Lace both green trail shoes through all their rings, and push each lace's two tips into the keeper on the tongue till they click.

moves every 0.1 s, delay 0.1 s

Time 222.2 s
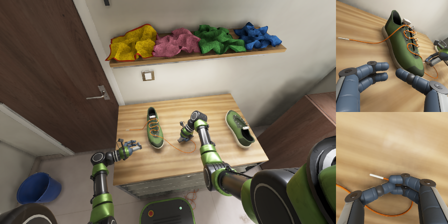C553 R530725358500600500587500549000t500497626i512503629m488502628e550651282 L451706344547550573587459472012t500515629i512486631m488485631e443656234

hold
hold
hold
hold
hold
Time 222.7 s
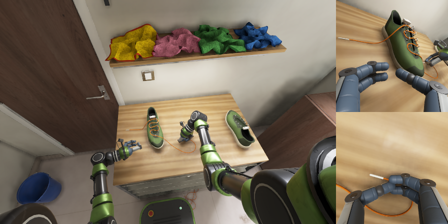C553 R530725358500600500587500549000t500497626i512503629m488502628e550651282 L451706344547550573587459472012t500515629i512486631m488485631e443656234

hold
hold
hold
hold
hold
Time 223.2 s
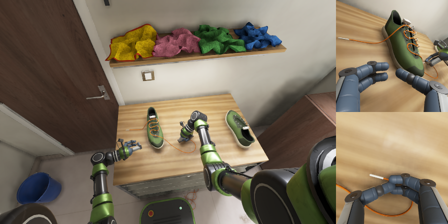C553 R530725358500600500587500549000t500497626i512503629m488502628e550651282 L451706344547550573587459472012t500515629i512486631m488485631e443656234

hold
R500494499
R500489499
R499479499502500500500
R498470500503500501500
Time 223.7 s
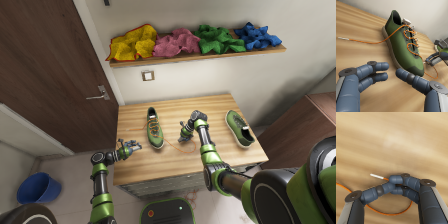C553 R530724358500600501587500549000t500497626i512503629m488502628e550651281 L451706344547550573587459472012t500515629i512486631m488485631e443656234

R495454502505499502500
R493441503507498503500
R485432504509497504500
R476432504510496505500
R459444504508496505500
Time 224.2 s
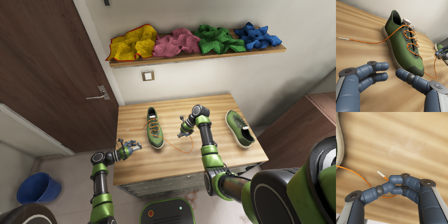C553 R527705359497600508586498550000t500497626i512503629m488502628e550652277 L451706344547550573587459472012t500515629i512486631m488485631e443656234

R443460505506495506500
R431478505505495506500
R426490504505496506500
R431499503504497505500
R440505501502498504500
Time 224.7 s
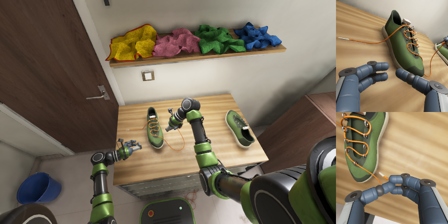C553 R505690362489598517583499555000t500497626i512503629m488502628e545651279 L451706344547550573587459472012t500515629i512486631m488485631e443656235

R452508500
R462509500500499502500
R476507500
hold
hold
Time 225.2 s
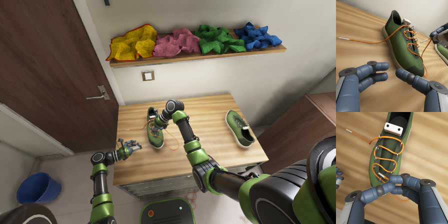C553 R486693363486597518582501557000t500497626i512503629m488502628e540650283 L451706344547550573587459472012t500515629i512486631m488485631e443656234

hold
hold
hold
hold
hold
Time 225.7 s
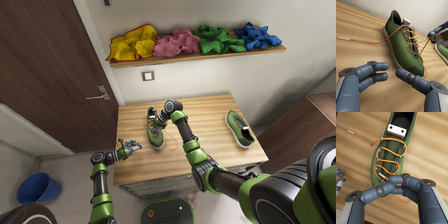C553 R484693363485597519582501557000t500497626i512503629m488502628e539649283 L451706344547550573587459472012t500515629i512486631m488485631e443656234

hold
R501499499499500507500
R502498499497500514500
R503498499495500522500
R503498500495500526500
